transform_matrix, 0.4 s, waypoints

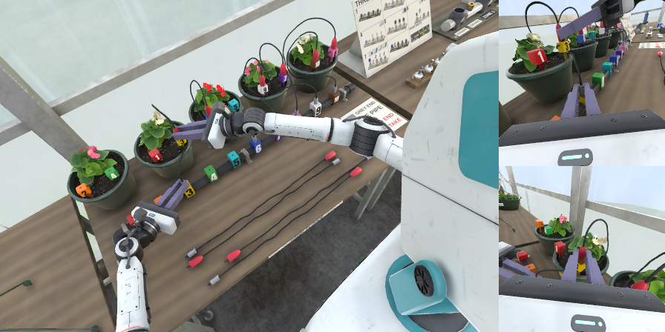R 754 37 188, 73 62 -28, 65 -76 1, 17. L 666 123 73, 49 -83 -28, -86 -51 -1, 13. Base. Camera 133 165 813, 49 -28 -83, -63 -77 -12
right matrix: 0.208 0.647 0.734 0.754 0.183 -0.763 0.620 0.037 0.961 0.006 -0.277 0.188; gripper: 0.017
left matrix: 0.132 -0.860 0.492 0.666 -0.242 -0.510 -0.826 0.123 0.961 -0.010 -0.276 0.073; gripper: 0.013
base: 0.000 0.000 0.000

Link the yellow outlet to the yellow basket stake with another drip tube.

right matrix: 0.266 0.649 0.713 0.759 0.224 -0.761 0.609 0.040 0.938 -0.002 -0.348 0.188; gripper: 0.000
left matrix: 0.174 -0.864 0.473 0.667 -0.293 -0.504 -0.812 0.122 0.940 0.003 -0.341 0.074; gripper: 0.000
